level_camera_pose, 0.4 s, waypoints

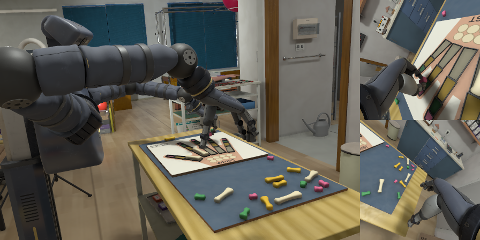R 92 212 665, 0 100 0, 94 0 34, 96, tips 15 -12 123, 21 106 124, 4 106 125, -13 107 122, -28 104 102. L 115 386 1342, 1 98 20, -100 0 7, 3, tips 15 -33 124, 16 -58 125, 7 -45 63, -10 -42 56, -22 -42 51. Base. Camera 463, -2 23 97, 100 8 0
R523553416500600500594500534096t500500500i500500500m500500500r500500500l500500500 L529596585501598520400500507003t500500500i500500500m500500500r500500500l500500500 B500500500

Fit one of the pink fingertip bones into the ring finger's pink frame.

L528599600496598519402499482000t502490497i502510497
